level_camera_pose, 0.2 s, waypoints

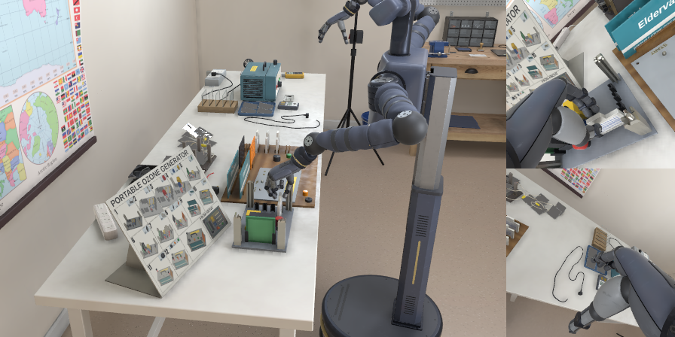R 360 468 2368, 0 100 0, -95 0 32, 96, tips 15 -12 123, 21 106 124, 4 106 125, -13 107 122, -28 104 102. L 86 809 1537, -2 100 0, 99 2 -11, 17, tips 14 -30 125, 24 -62 126, 6 -62 126, -10 -41 59, -22 -41 53. Base. Camera 909, 0 42 91, 100 0 0
R590617842500600500405500532096t500500500i500500500m500500500r500500500l500500500 L521702634498600500599502489017t500500500i500500500m500500500r500500500l500500500 B500500500

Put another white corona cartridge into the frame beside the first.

L521702634498600500599502487018i499498500m500499500r500500503l500501504 B500500501
